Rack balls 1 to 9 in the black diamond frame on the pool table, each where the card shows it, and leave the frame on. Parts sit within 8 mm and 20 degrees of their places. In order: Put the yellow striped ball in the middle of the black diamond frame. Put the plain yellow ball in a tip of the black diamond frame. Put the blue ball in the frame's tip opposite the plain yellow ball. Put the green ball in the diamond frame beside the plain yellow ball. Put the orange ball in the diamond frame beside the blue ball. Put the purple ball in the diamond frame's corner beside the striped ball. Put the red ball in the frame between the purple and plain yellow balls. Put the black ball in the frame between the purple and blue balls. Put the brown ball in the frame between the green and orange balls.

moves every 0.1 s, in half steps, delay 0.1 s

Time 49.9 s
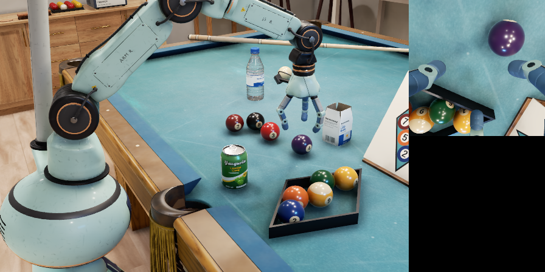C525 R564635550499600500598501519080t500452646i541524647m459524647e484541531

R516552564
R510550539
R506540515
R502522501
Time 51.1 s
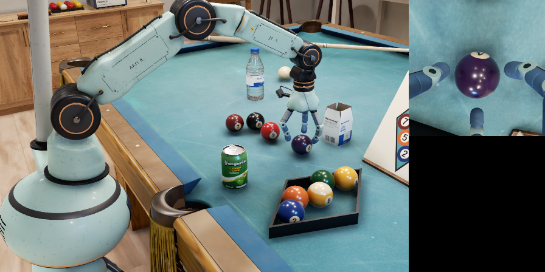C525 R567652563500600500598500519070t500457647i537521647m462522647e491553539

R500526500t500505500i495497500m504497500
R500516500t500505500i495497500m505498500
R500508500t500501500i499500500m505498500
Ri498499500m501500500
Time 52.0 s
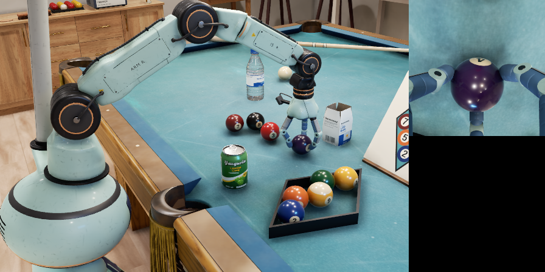C525 R567657563500600500598500519058t500463646i532518646m468518646e493556539

R501452494
R501434485
R504428466
R505432443
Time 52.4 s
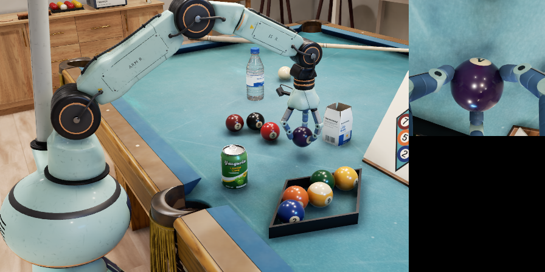C525 R567647561500600500598500519057t500463646i532518646m468518646e490551538

R506444422
R509460409
R509476403
R510486399
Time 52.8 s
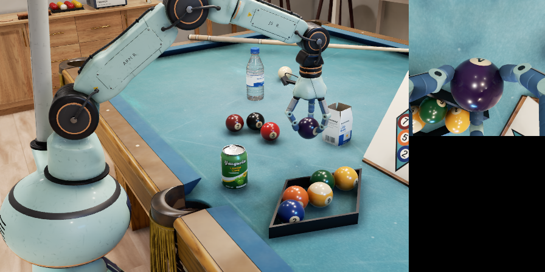C525 R569635545500600501598500519057t500463646i532518646m468518646e488545530

R510492399
R512496396498500499500
R510500397
R510500399i476485491
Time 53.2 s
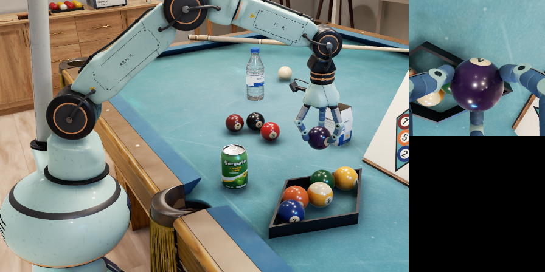C525 R571633522500600500598500519057t500463646i532518646m468518646e488543520

R510502399
R510506399
R510514399
R507524404
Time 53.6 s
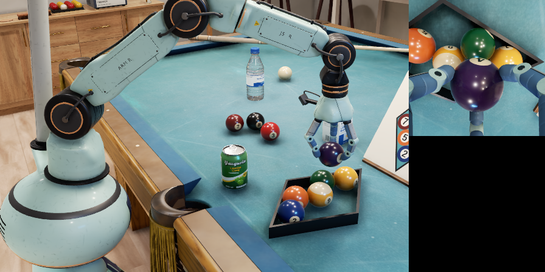C525 R574634500500600500598500519057t500463646i532518646m468518646e491546510

R507536418
R507544436
R504544464
R501534487
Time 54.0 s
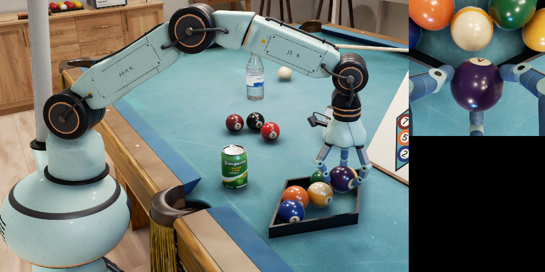C525 R575642482500600500598500519057t500463646i532518647m468518646e494553501

R500518498
hold
hold
R500498500
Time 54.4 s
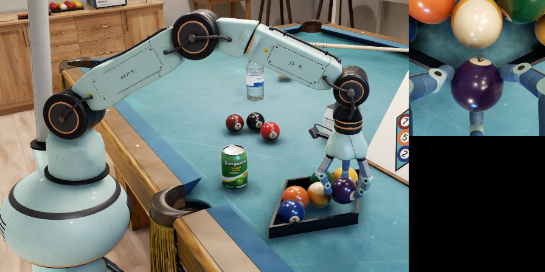C525 R576647480500600500598500519057t500463646i532518647m468518646e496555500

R500500500
R500514500
R500526498
R500530500
R500528500
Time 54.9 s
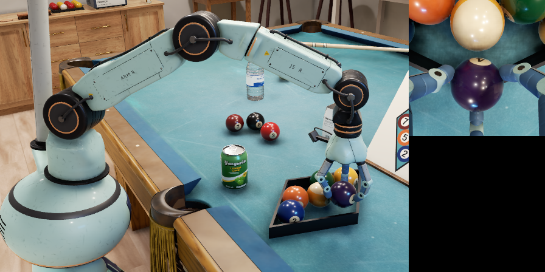C525 R576650480500600500598500519057t500463646i532518647m468518646e496557500

R500522500i477484490
R500514500
R500508500
R500504500
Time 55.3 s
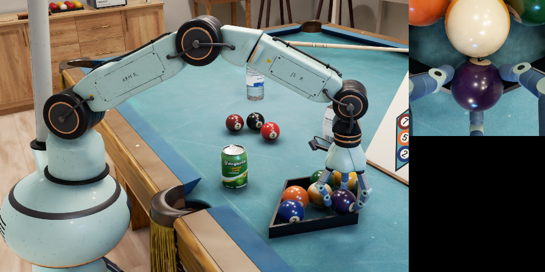C525 R576655480500600500598500519057t500463646i532518646m469518646e497559500

R500502500
hold
R500498500500500502500
R500498500
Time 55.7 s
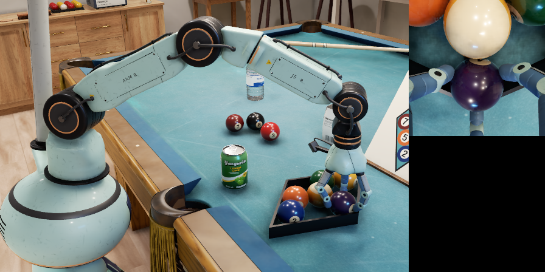C525 R576656480500600500598500519057t500463646i532517646m469518646e498559500

hold
R500500500t500515496i482489494m517490494
Rt500505499i494496499m506496499
R500496500t500499500i501500500m499500500
R500486500t500497500i503501500m497502500
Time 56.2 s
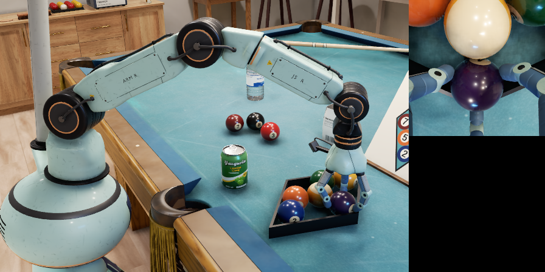C525 R576656480500600500598500519058t500463647i533518647m468518646e498560499

R498474500500500498500t500495500i504502500m496502500
R497456505t500490500i508505500m491505500
R497442513t500492500i506505500m493504500
R492434533500502500500t500496500
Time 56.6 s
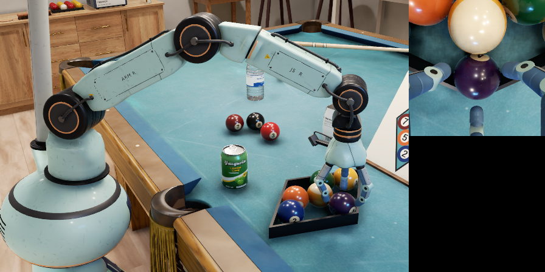C525 R576650480501600500598499519070t500456647i538520647m463521647e496556500

R485434557500504500500
R479446581500506502500
R474462597500506502500
R473478601500506500500
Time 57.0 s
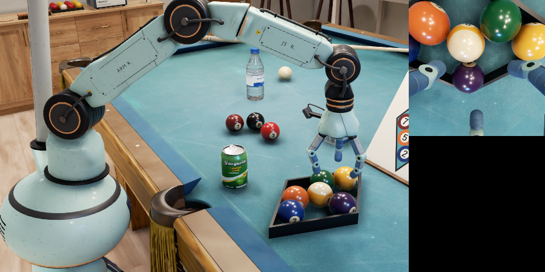C525 R572636492501600500599499516079t500452647i541524647m459523647e491546507

R474488603502506500500
R474494605502506501500
R473498608500506502500
R471502608500508500500
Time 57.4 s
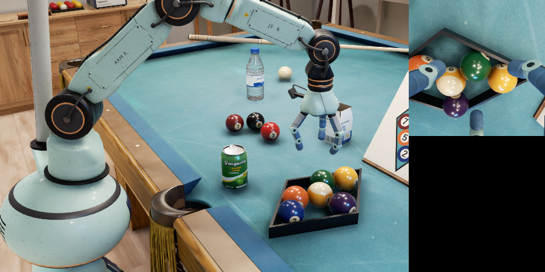C525 R566633515501600500599499511079t500452647i541524647m459523647e485539517

R472500606502508500500
R473500608502508501500
R472500606502506501500
R473500608500506500500
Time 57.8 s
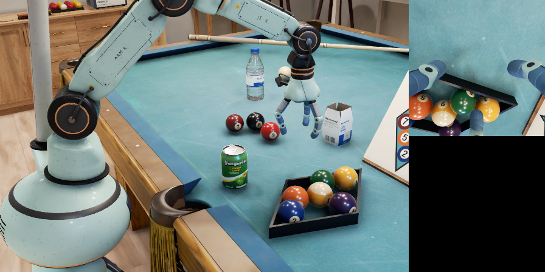C525 R560633539501600500600499505079t500452647i541524647m459523647e481536527

R473500608500508500500
R473502608502508500500
R473508608502506501500
R472516606502504501500
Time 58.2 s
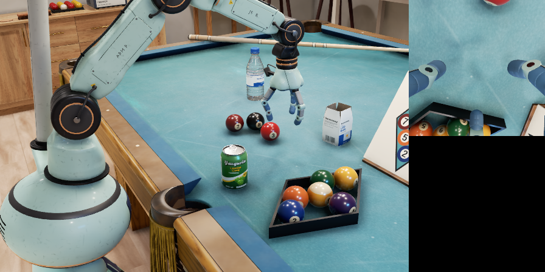C525 R554633563501600499600499500079t500452647i541524647m459523647e478536537

R475526601502506500500
R478538586
R483552566500504500500
R491550539
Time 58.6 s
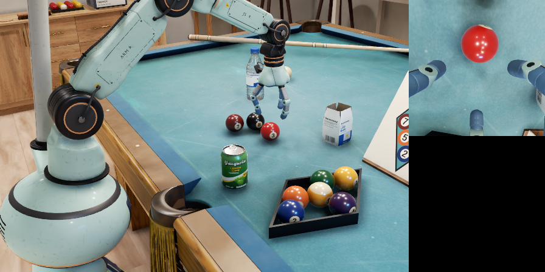C525 R548639584501600500600499496079t500452647i541524647m459523647e478540547

R496542517
R499524502
hold
hold
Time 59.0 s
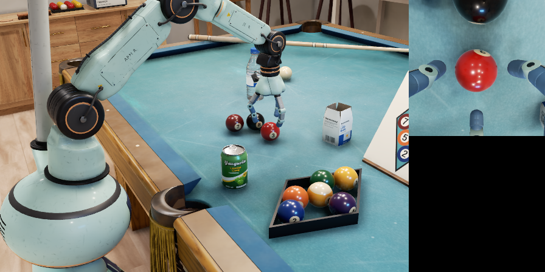C525 R547647590500600499600500495079t500452647i541524647m459523647e480545551

hold
R500516498t500505500i496498500m505498500
R500532498502500501500
R500536498t500505500i496498500
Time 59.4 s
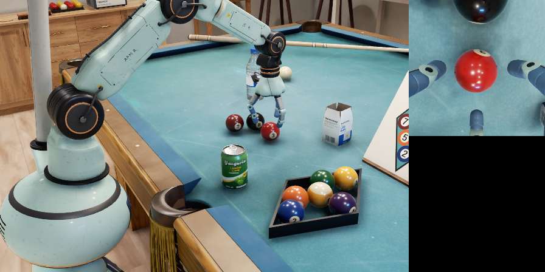C525 R547649589501600500600499495078t500453647i541523647m460523647e480545551

R502532500t500505500i495497500m504497500
R500524500t500505500i495497500m504497500
R500516500t500505500i495497500m504497500
R500508500t500505500i495497500m505498500
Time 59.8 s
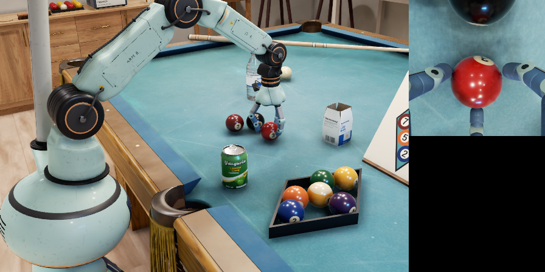C525 R547656589500600501600500495065t500460647i535520647m465520647e482548551

Rt500500499i499500500m505498500
Rt500504499i494496498m505497499
Rt500512497i485491495m514492496
R498500500t500519495i476486491m522487492
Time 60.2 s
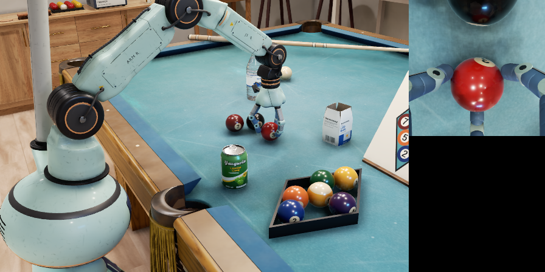C525 R547657589500600501600500495061t500462646i533519647m468519647e483548551

R498488500t500520494i475486490m524486490
R500472500
R502448493500502500500
R506432484500504500500
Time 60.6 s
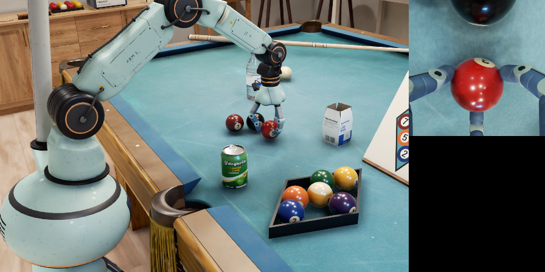C525 R547654589500600501600500495058t500463646i532519646m468518646e482547551

R514426464498504500500i477485491
R521432441498506500500
R528444421500506500500
R532462412500506500500
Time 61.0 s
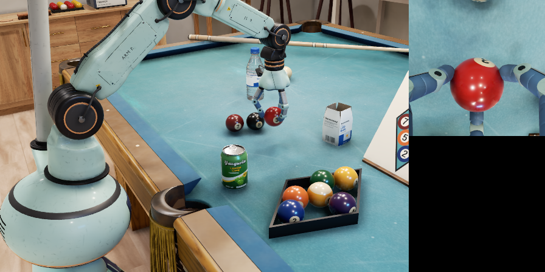C525 R550639581500600500600500491058t500463646i532518646m469518646e479540545

R534476403500508500500
R533488401498510500500
R535496401498508500500
R537500400500508500500
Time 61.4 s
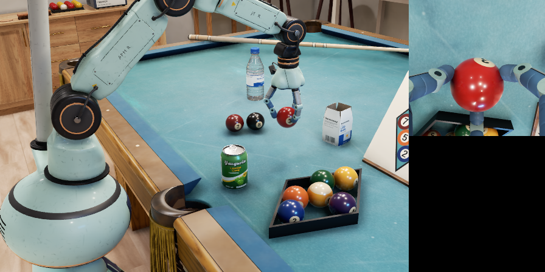C525 R557633561500600500599500485058t500463646i532518646m469518646e480538536

R537500398500510500500
R535498399498510500500
R535498399498508499500
R535500401500508498500
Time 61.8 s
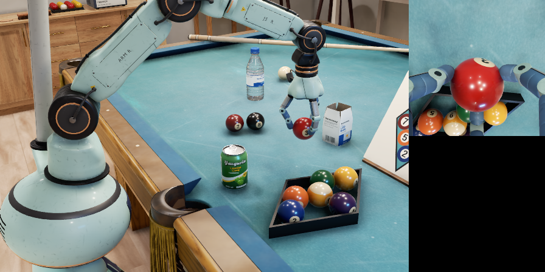C525 R565633538499600500598501478058t500463646i532518646m469518646e485540527

R535500401500508500500
R537504398498508500500
R535510401498508499500
R534514405500508498500
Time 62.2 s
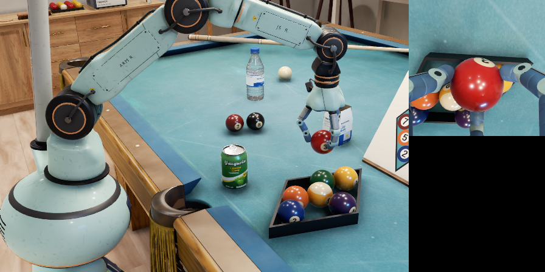C525 R573634516499600500596501473058t500463646i532518646m469518646e490546517

R529524417500506500500
R525536432498504500500
R515538459
R506534482500502498500
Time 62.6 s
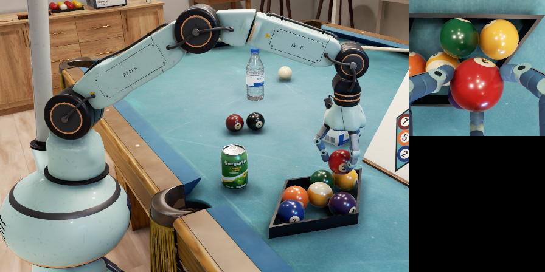C525 R580639498499600500595501468058t500463646i532518646m469518646e497555508

R501518496
R500504500
hold
hold
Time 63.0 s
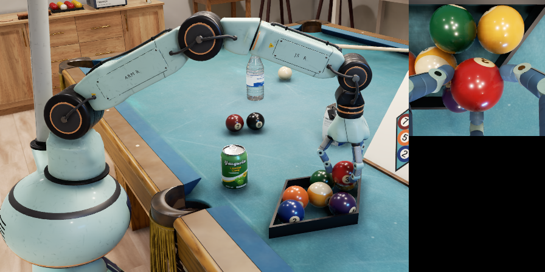C525 R581644495500600500595500467058t500463646i532518646m469518646e498558507

R500512500
R502528500
R502534500
R500530500
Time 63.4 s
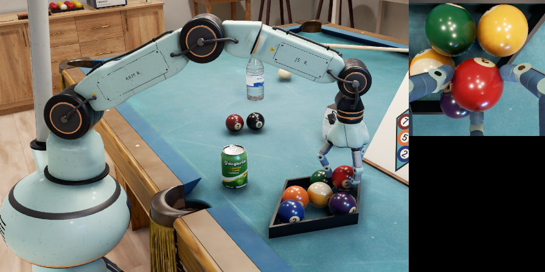C525 R581648495500600500594500467058t500463646i532518646m469518646e498559507

R498522500
R500514500
R500510500
R500506500
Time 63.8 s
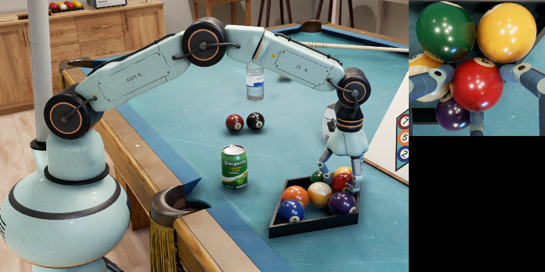C525 R581653495500600500595500467058t500463646i532518646m469518646e499561507

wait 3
Rt500510497i488493496m512492496
R500496500t500501500i499500500m501500500
R500486500t500498500i502501500m498501500
R498474500t500496500i503502500m497502500
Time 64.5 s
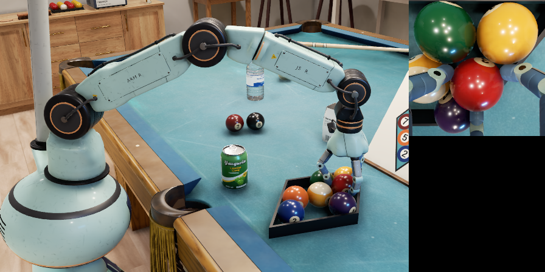C525 R581653495500600500595500467060t500462647i533519647m467519647e500561507

R497458505500498500500t500490500i508505500m491505500
R495446514500494500500
R488438536500488500500t500495500i505503500
R477442559500484500500m498501500
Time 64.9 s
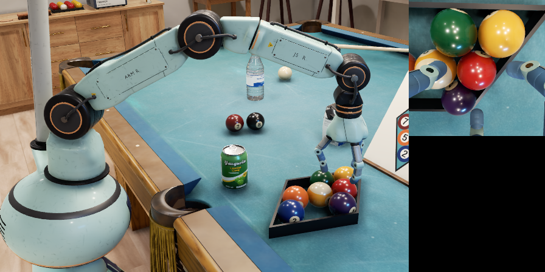C525 R580643497500600500595500470078t500453647i540524647m460523647e497557508

R470452579498480500500
R465466593498476500500
R463480600500474502500
R461490602502472501500
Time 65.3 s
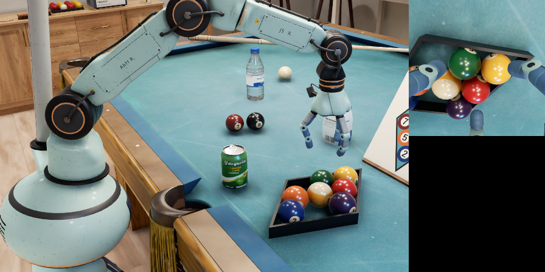C525 R573633516501600499599499487079t500452647i541524647m459524647e491546516

R461498602500472502500
R463500602500472500500
R464500604500470500500
R463500602500470502500
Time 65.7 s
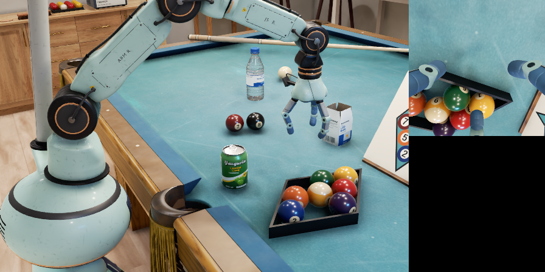C525 R565633538501600499600499509079t500452647i541524647m459524647e484540526

R461500602502470501500
R461500600502470500500
R461500602500470500500
R462500604500470502500
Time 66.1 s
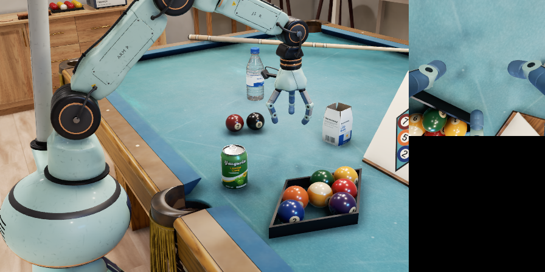C525 R556633561501600500595499532079t500452647i541524647m459524647e480537535

R463500602500470502500
R463500602502470500500
R461502602502472500500
R463506602500474500500
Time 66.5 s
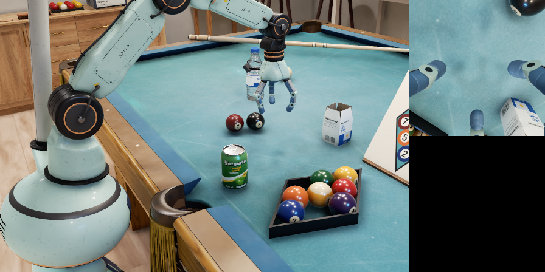C525 R547633584501600500585500552079t500452647i541524647m459524647e476537544

R465516599500474500500
R464526597502476501500
R469542582502478501500
R478552561500482500500
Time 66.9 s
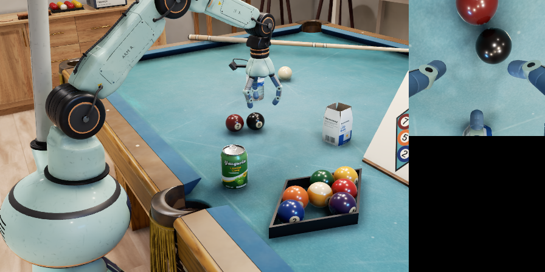C525 R539637605500600500574500568079t500452647i541524647m459524647e475542555

R488548536500488500500
R496540516502494500500
R499522502
hold
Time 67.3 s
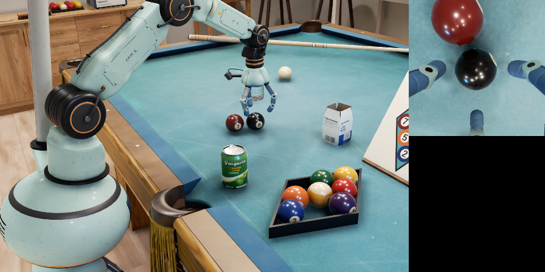C525 R537647612500600500568500573079t500452647i541524647m459524647e476548561

hold
hold
R501518498t500505500i496497500m504498500
R501534496
R501538498t500505500i496497500m504498500
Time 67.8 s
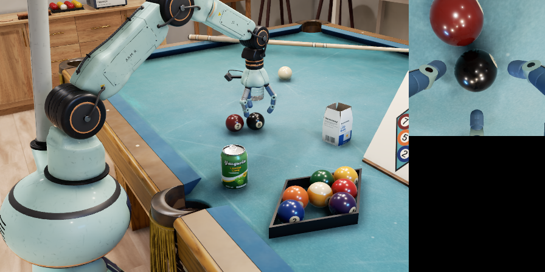C525 R537649612500600500568500573078t500454647i540524647m459523647e476549561

R502534500t500505500i496498500m504497500
R502526500t500505500i495498500m504497500
R500516500t500505500i495498500m505497500
Rt500502500i496497500m505498500
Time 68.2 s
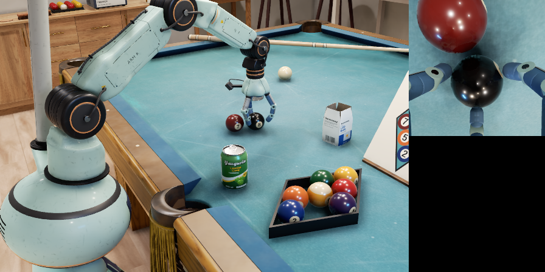C525 R537656611500600500568500573065t500460647i535520647m464520647e478552562

R500504500t500499500i500499500m505498500
Rm505497500
Rt500508498i491495498m508495498
Rt500516496i481490494m516491494
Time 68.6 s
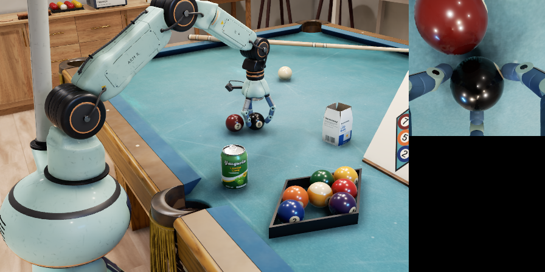C525 R537657611500600500568500573062t500460647i535520647m469518647e478552562

Rt500522493i474486490m523487490
R500500500
R500488500t500520494
R500472498
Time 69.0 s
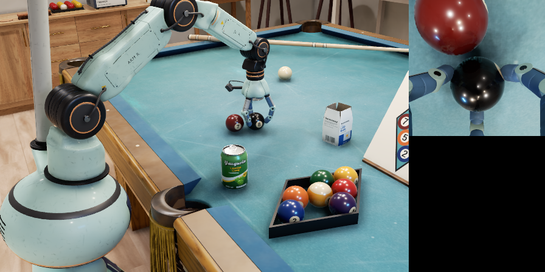C525 R537657611500600500568500573058t500463646i533520646m470517646e478552562

R501448494
R502430483
R507424461
R510430438499502502500
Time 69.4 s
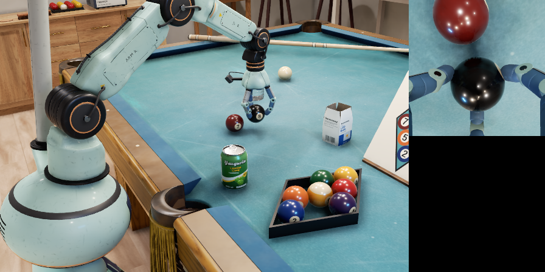C525 R537647610500600500568500573058t500463646i533520646m470518646e476547560

R513446419
R516462405500502500500
R516478399
R517488395498502500500i476484490
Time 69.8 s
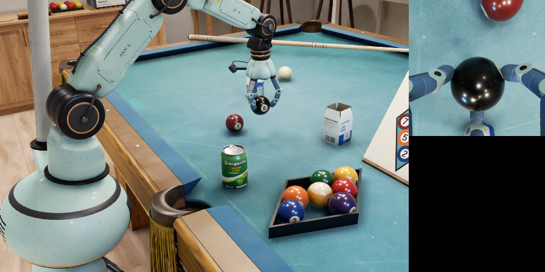C525 R540635593500600500569500572058t500463646i533520646m470518646e473537549

R517496393498504500500
R518498397
R517498395
R516498395498502500500
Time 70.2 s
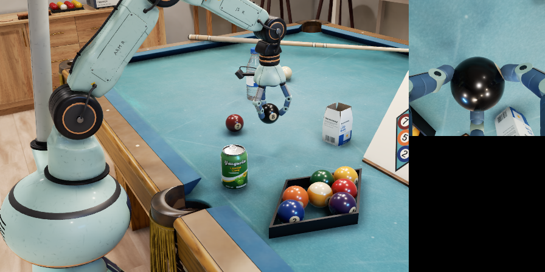C525 R544633569500600500570500571058t500463646i533519646m470518646e472532539

R517498395498504500500
R517500395
R517500393500502498500
R517498393500502498500
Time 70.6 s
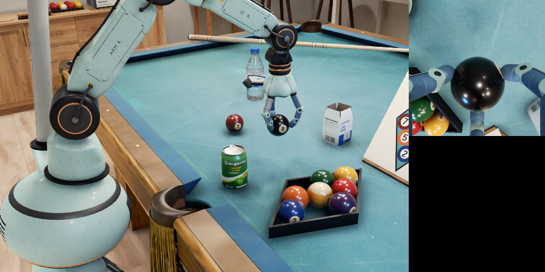C525 R548633546499600500572500570058t500463646i533519646m470518646e473530530

R516498395498504500500
R517498395
R517500395498502500500
R517500395
